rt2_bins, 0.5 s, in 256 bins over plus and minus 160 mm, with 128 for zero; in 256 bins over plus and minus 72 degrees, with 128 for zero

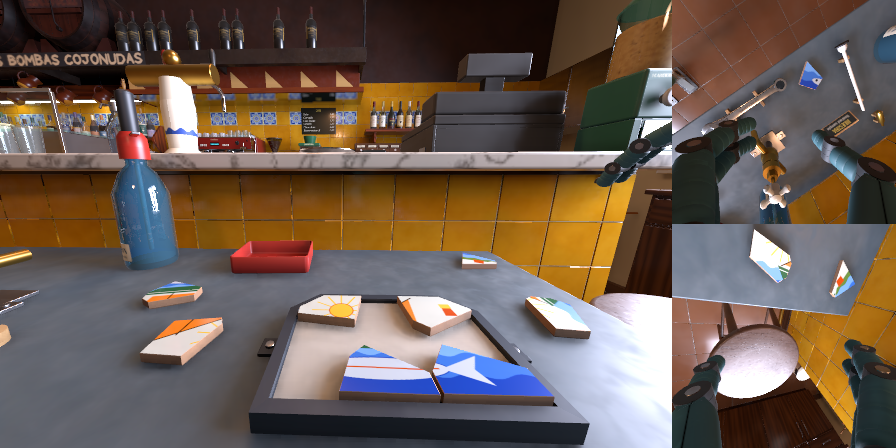R 441 -383 160, 41 -15 -90, 90 24 37, 126, tips 0 -75 146, 12 74 147, -12 74 147. L 359 595 193, 13 17 -98, 57 79 21, 61, tips 0 40 145, 12 -38 147, -12 -38 146. Base. Camera 192 2 185, 98 2 -21, 2 -100 0

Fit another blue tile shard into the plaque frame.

0 128 128 128 128 128 128 0 128 128 128 128 128 128 128 128 128 128 207 81 119 120 190 132 128 128 128 128 128 128 128 128 128 128 128 128
